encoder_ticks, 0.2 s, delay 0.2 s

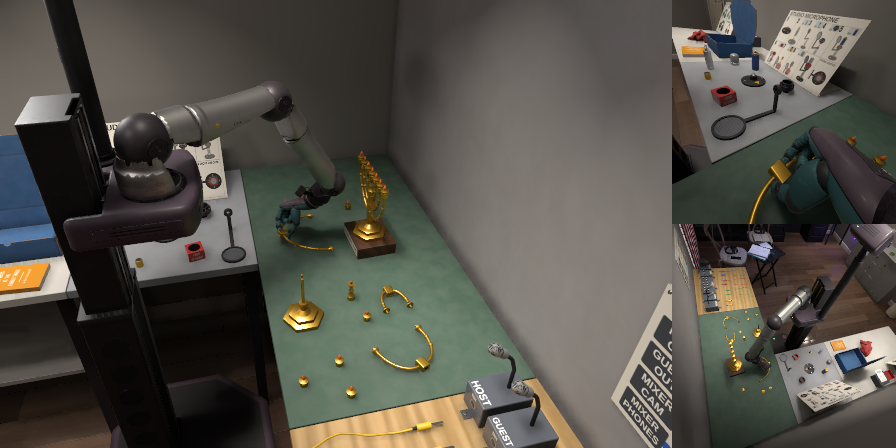R joints -33 93 -7 57 -132 -69 63, 375 296 44, -37 -24 -90, -56 83 0, 12, tips 14 27 124, 15 64 125, 7 44 63, -10 41 57, -22 41 52. Torso joints 884. Base. Camera 205 -1037 1024, 20 79 -58, 97 -24 0
1670,3102,1963,2691,543,1267,2768,12,14,27,124,15,64,125,7,44,63,-10,41,57,-22,41,52,884,0,0,2048

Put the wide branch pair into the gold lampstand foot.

1668,3089,1961,2705,544,1267,2767,0,20,65,107,22,28,106,7,45,62,-11,42,57,-22,42,51,884,0,0,2048
